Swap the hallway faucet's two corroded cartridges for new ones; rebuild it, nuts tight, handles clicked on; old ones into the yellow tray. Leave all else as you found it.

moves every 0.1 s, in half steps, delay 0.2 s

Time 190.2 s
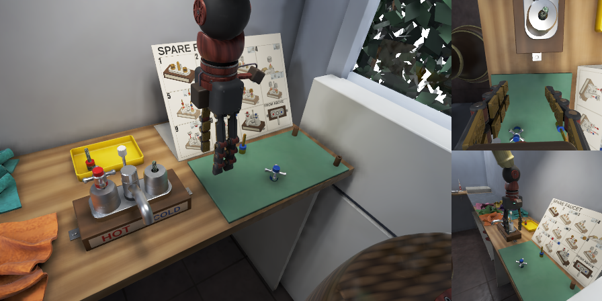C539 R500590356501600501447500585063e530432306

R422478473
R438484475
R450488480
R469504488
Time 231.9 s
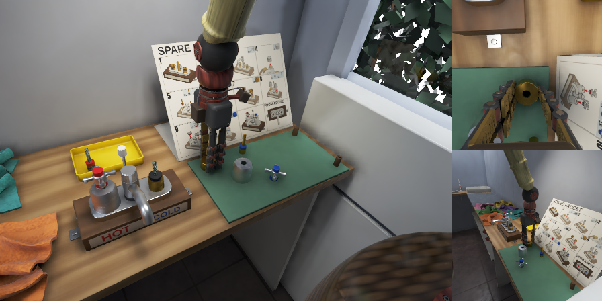C539 R502614379500600500447499585039e528455329

hold
hold
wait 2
R503476500
R503452497500500500492
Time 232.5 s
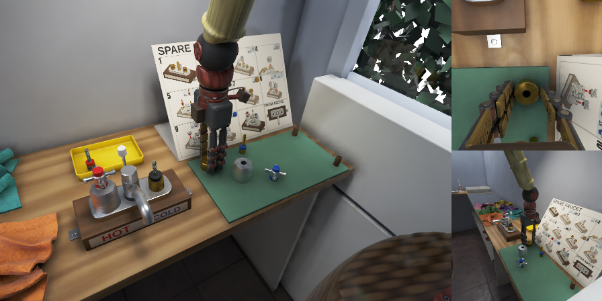C539 R502614379500600500447500585048e528455329

R495424491
R485412475
R467408458
R455416441
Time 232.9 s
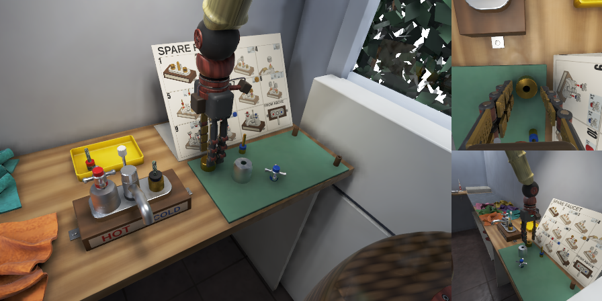C539 R501604378499600501447499585048e530445322

R444430429
R439442422
R438456421
R439466422
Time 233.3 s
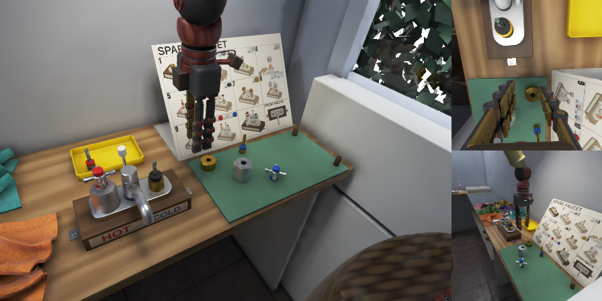C539 R491588366500600501448499585040e527434309

R446482430
R456496443
R472518462
R485536477
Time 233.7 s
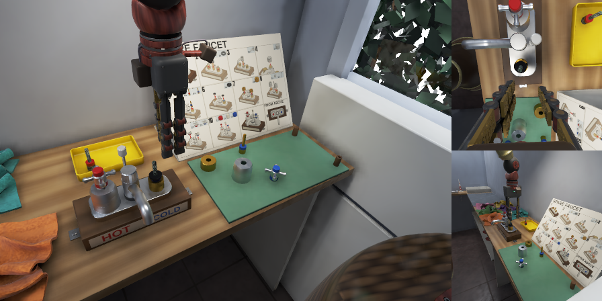C539 R479582352500600501448499585040e523431301

R496548489
R500550497
R504544498
R501530498500500500482
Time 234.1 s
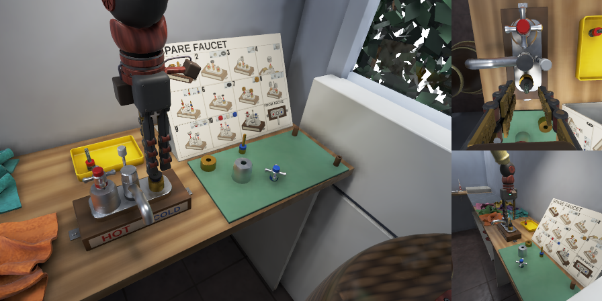C539 R475590348500600500447500585040e518436303

R503514497
hold
hold
hold
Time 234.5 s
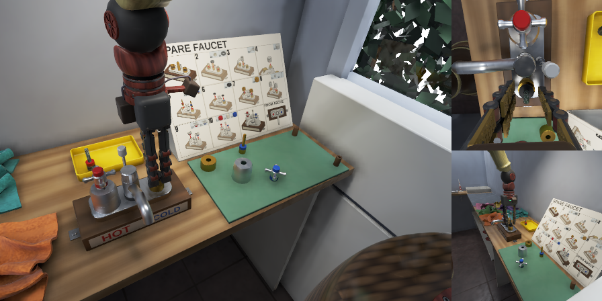C539 R475596348501600500447500585038e516439305

hold
hold
R503478500
R503460500502500501496
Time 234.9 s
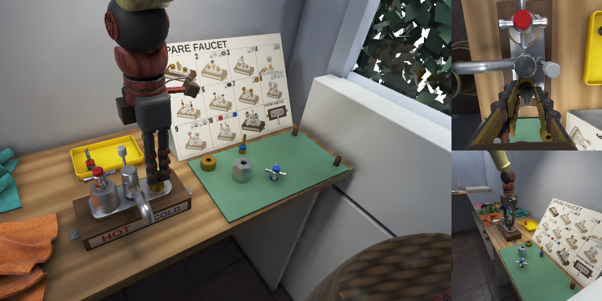C539 R475596347500600500447500585025e516439305

R503442500
R504438498
R506442499
R512454502
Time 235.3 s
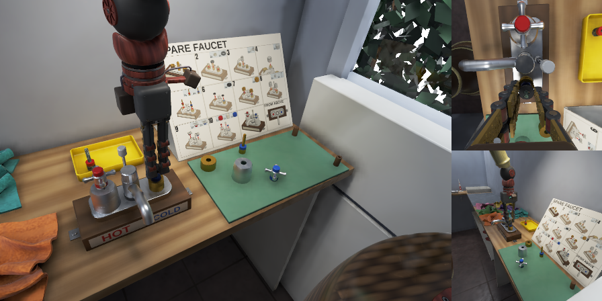C539 R475590348500600501447499585025e519435302

R529476508
R547500515
R566524523
R577540529
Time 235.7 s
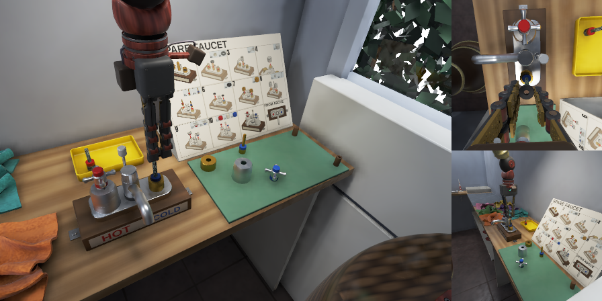C539 R478581349500600501447499585025e523430299

R583554528500500500500
R581560527
R577566526
R569570523
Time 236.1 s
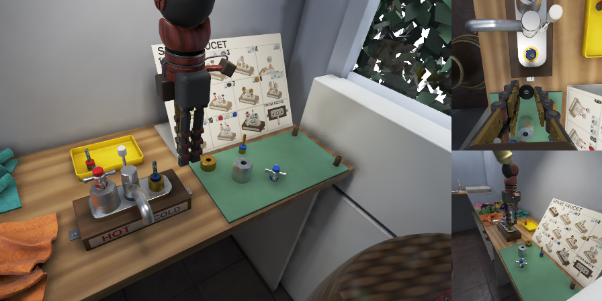C539 R494591355499600500447500585025e529434308

R557570518
R546566514
R530556511
R517548504
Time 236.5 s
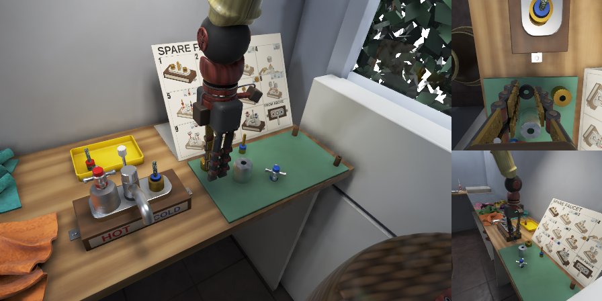C539 R506604359499600499447500585025e531441316

R507534501
R503522500
R503508497
hold
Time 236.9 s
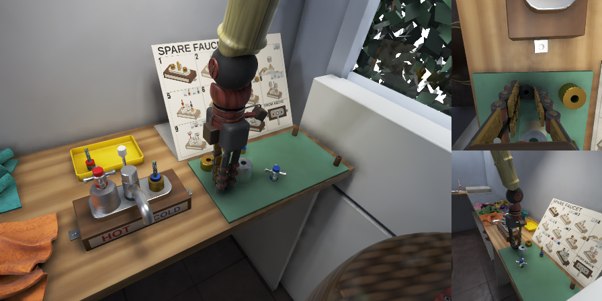C539 R510615361500600500447500585025e530450323

hold
hold
hold
R501500498
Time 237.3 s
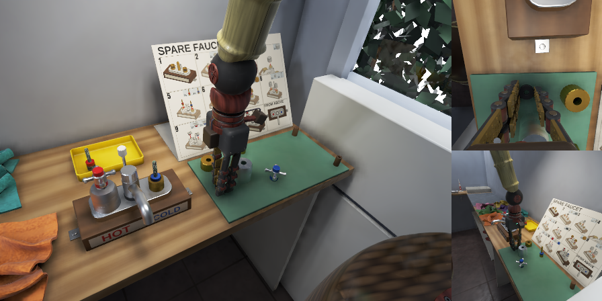C539 R510616361500600500447500585025e530450323

hold
R501496498
hold
hold
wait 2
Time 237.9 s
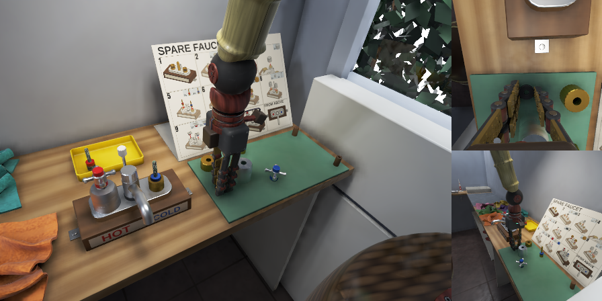C539 R510616361500600500447500585025e530450323

hold
R503498500500500500512
hold
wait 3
R503496497
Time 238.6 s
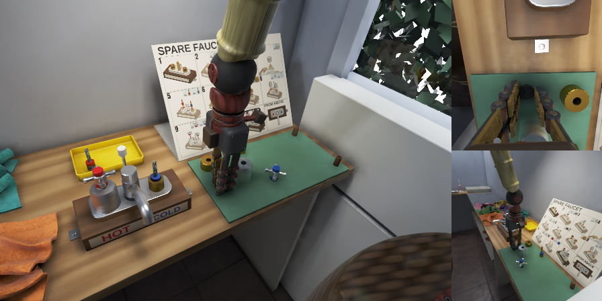C539 R510616361500600500447500585027e530450323

hold
hold
hold
hold
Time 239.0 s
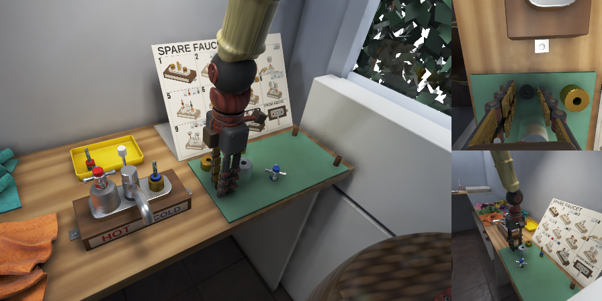C539 R510616361500600500447500585037e530450323

R501478498
R495458496500500500487
R478438490
R460430480
R439426476
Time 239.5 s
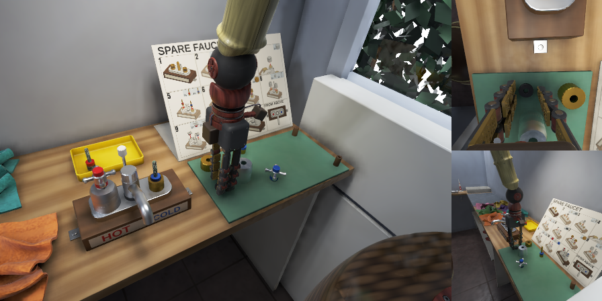C539 R509611360500600500448500585037e531445319

R430432472
R424436470
R424442470
R430448472
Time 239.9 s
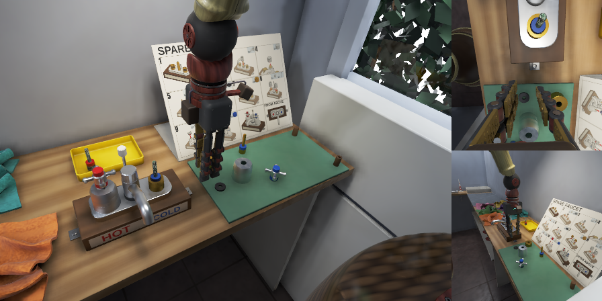C539 R498599356500600501447499585028e528438311

R439458476
R450466480
R460478483
R474496487
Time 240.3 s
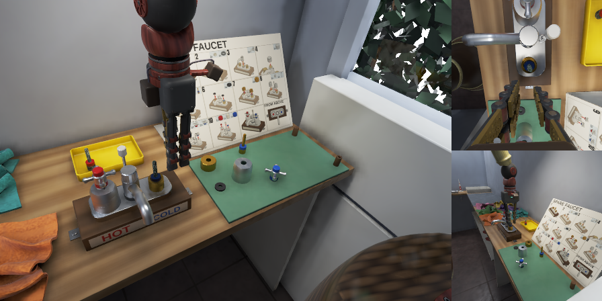C539 R483588351501600501447500585024e523433303

R488516493
R497532497
R501538498
R504534498
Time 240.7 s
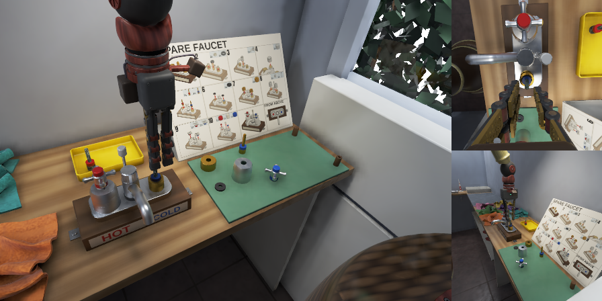C539 R477589348500600500447500585024e519435303

R503522497
R503510497
hold
hold
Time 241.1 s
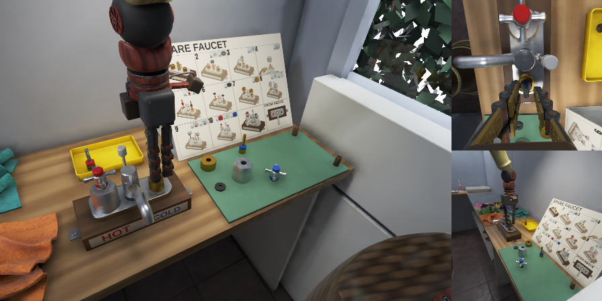C539 R477595348500600500447500585024e517438305

R503496500500500500476
hold
hold
hold
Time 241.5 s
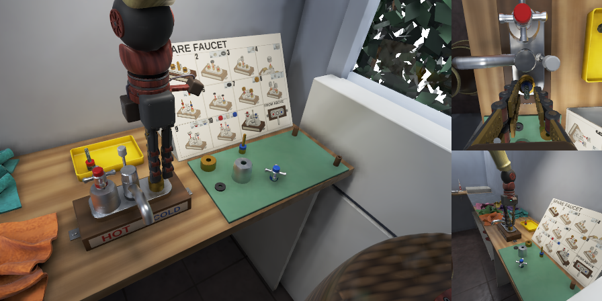C539 R477596348500600500447500585024e517439305

hold
hold
hold
hold
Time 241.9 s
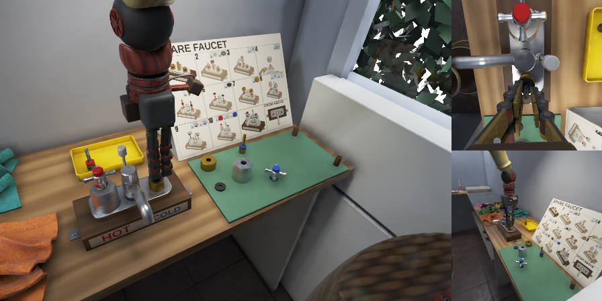C539 R477596348500600500447500585008e517439305

hold
hold
hold
hold
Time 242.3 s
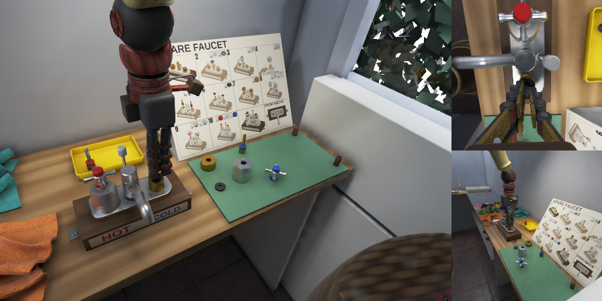C539 R477596348501600500447500585007e517439305

hold
hold
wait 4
R503492497505500504500
R506486492511500509500
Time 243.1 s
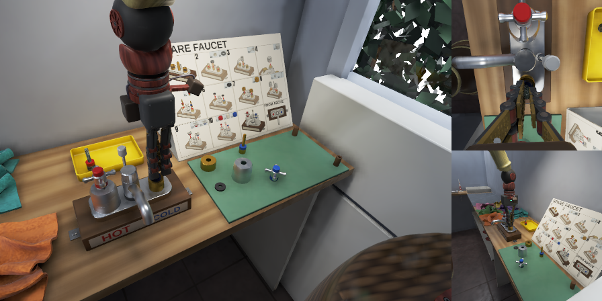C539 R477596348501600500447500585007e517439305

R506482492
R501478498497500497500
R498478506485500490500
R495478509482500491500
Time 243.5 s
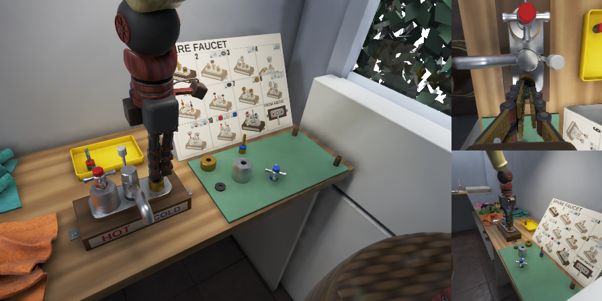C539 R477596348498600504447496585007e518437303

hold
R501480498506500505500
R505478494517500511500
R506478489518500512500
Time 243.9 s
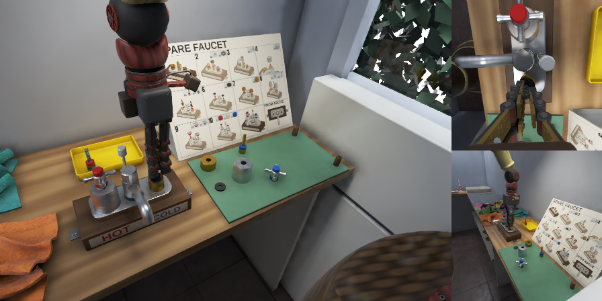C539 R476595349503600495447506585007e517439307

R505480494
R502482501494500498500
R498484506483500492500
R495484509482500491500
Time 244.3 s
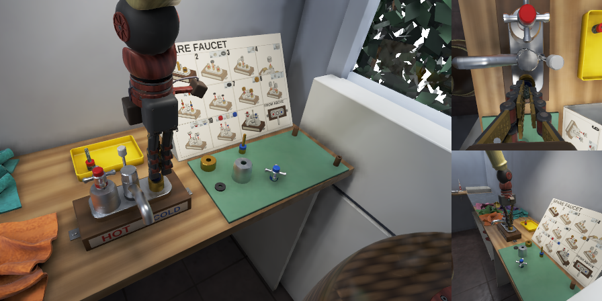C539 R477595348497600505447494585007e519436302

hold
R501484498505500504500
R505482494515500510500
R507482488518500512500
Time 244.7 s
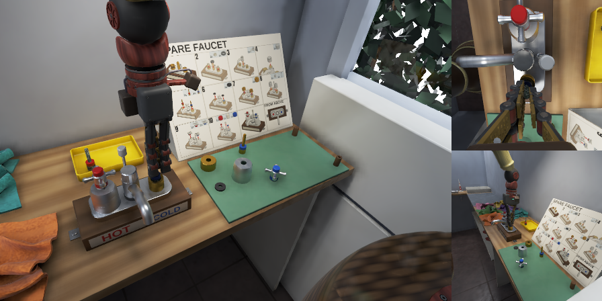C539 R476594349502600496447504585007e517438306

R506482492
R501484498494500498500
R499484504488500493500
hold
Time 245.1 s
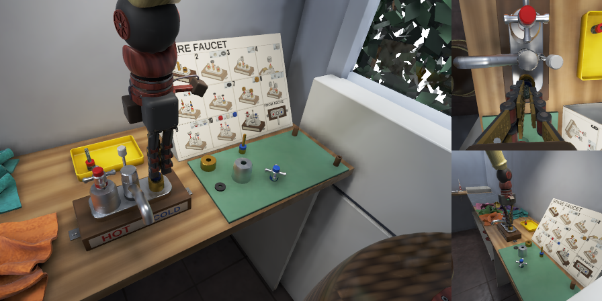C539 R477594348498600504447496585007e519436303

hold
hold
R503486497503500505500
R506484492509500508500
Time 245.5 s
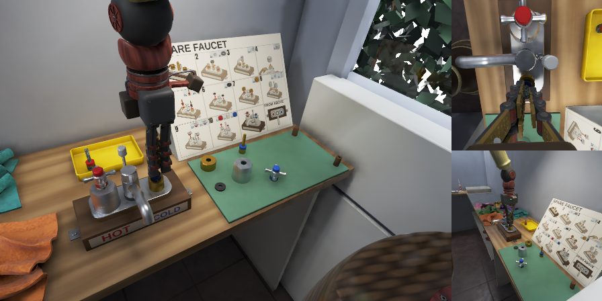C539 R477594348500600501447500585007e518437304

R505484494
R501484498497500500500
R498484506485500493500
R496484512482500491500
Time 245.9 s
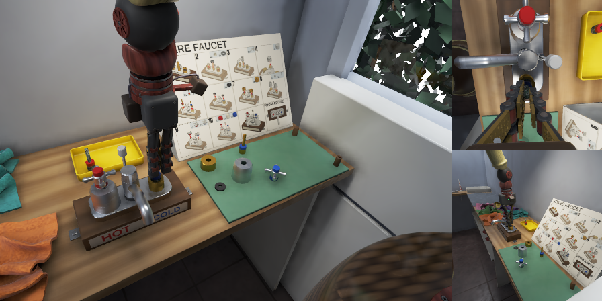C539 R477594348498600504447495585007e519436302

R497484507
R501484498506500505500
R506482492517500511500
R509482489518502512500
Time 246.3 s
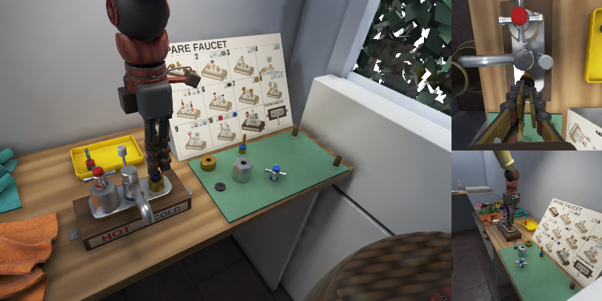C539 R476593349503600495447506585007e517438306

R506482492
R500484500496500499500
R498484506485500493500
R495484509482500491500
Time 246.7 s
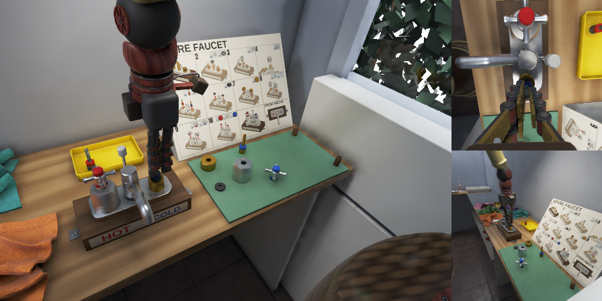C539 R477593348498600504448495585007e520435302

hold
R501484498506500502500
R506484492517500511500
R509482489518500512500
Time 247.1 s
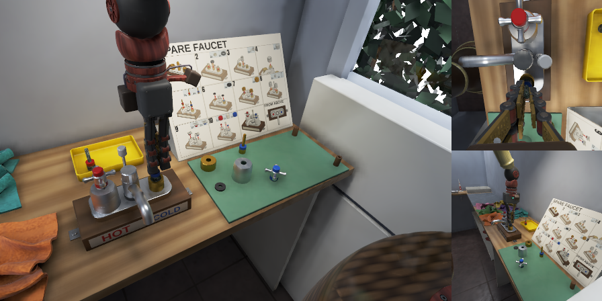C539 R476592349502600497448504585007e518437305

hold
R503486500494500498500
R498492506485500490500
R495496509482500488500
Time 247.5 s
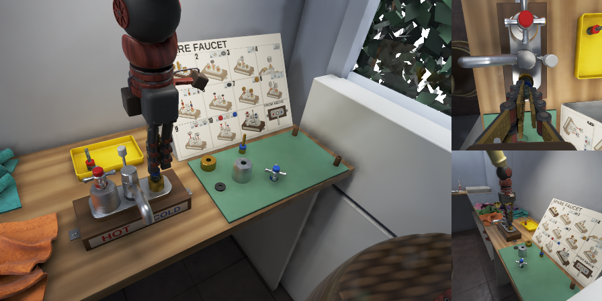C539 R477590348497600504448495585007e521434301

R499492504
R505486494503500503500
R510484488509500508500
R509486489508500506500
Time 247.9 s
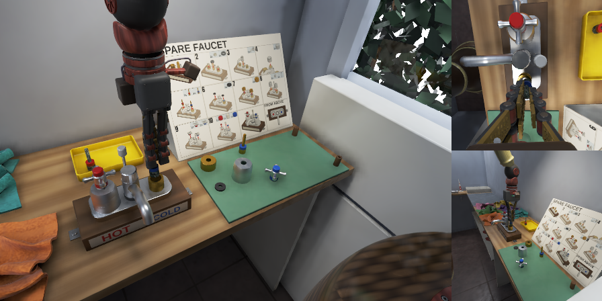C539 R476589350502600497448503585007e519435304

hold
hold
hold
R496492505500500497500
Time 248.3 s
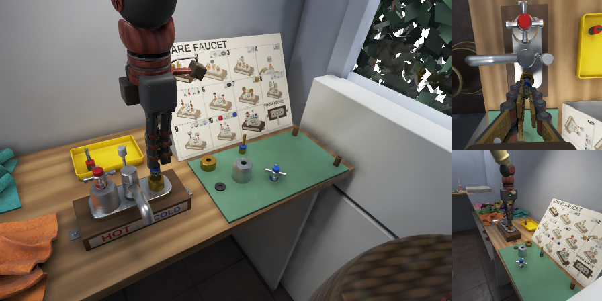C539 R477588348499600500448499585007e521434302

R492484509
R480486525
R466498542
R451510558
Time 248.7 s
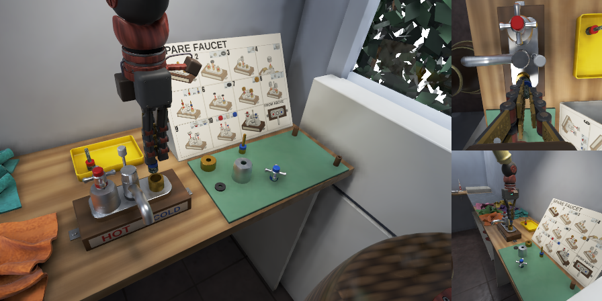C539 R475587350500600500448500585007e520434302

R442520569
R441526570
R442526569
R446526564
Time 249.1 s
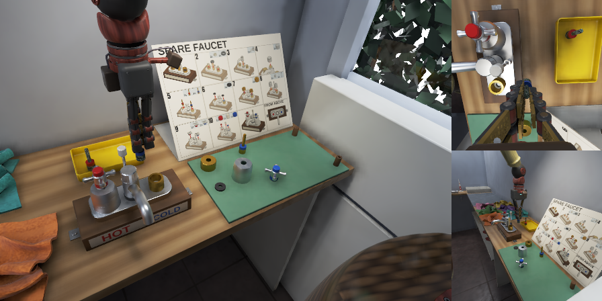C539 R463591365501600499448501585007e512444312

R449526559
R456528552
R466528542
R476526530
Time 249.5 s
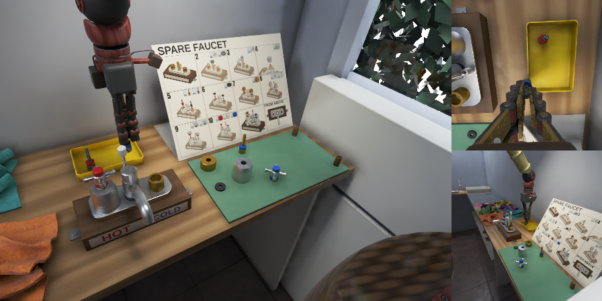C539 R451598378501600499448501585007e505457320

R485522519
R494510508
hold
hold
